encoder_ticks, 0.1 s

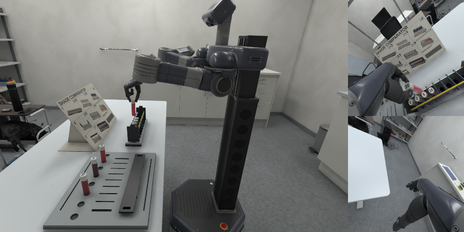R joints 40 102 86 87 -64 -92 -85, 222 -672 265, 0 0 -100, 77 -64 0, 96, tips 15 -12 123, 21 106 124, 4 106 125, -13 107 122, -28 104 102. L joints 12 101 -90 98 64 -87 87, 486 -24 235, 0 0 -100, -100 -1 0, 9, tips 16 -28 125, 16 -60 126, 7 -45 63, -10 -43 56, -22 -42 51. Torso joints 525. Base. Camera 288 955 550, -3 -92 -38, -100 2 4
2499,3203,3029,3036,1319,1003,1080,96,15,-12,123,21,106,124,4,106,125,-13,107,122,-28,104,102,2185,3197,1026,3158,2773,1064,3042,9,16,-28,125,16,-60,126,7,-45,63,-10,-43,56,-22,-42,51,525,0,0,2048

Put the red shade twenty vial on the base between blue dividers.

2499,3205,3027,3037,1317,1001,1080,96,15,-12,123,21,106,124,4,106,125,-13,107,122,-28,104,102,2084,3181,999,3099,2755,1053,3082,0,17,-40,122,18,-48,122,7,-45,63,-11,-43,56,-22,-42,51,524,0,0,2048
